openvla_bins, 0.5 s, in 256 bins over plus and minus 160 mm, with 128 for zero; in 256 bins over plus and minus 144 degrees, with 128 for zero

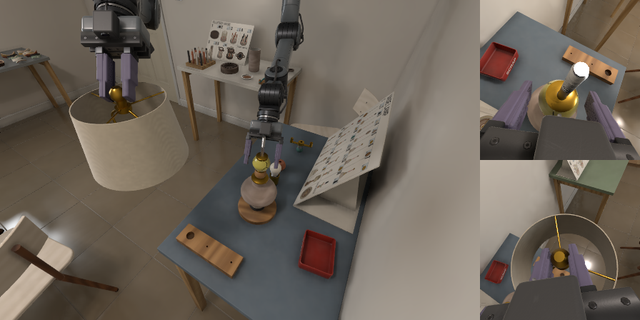R -210 -115 369, 4 100 -6, -100 3 -5, 26. L 64 8 651, -15 99 -3, -98 -15 15, 80. Base. Camera 1428, 0 -73 -68

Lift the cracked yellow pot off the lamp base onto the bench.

128 128 128 128 128 128 41 128 128 128 128 128 128 126 128 128 128
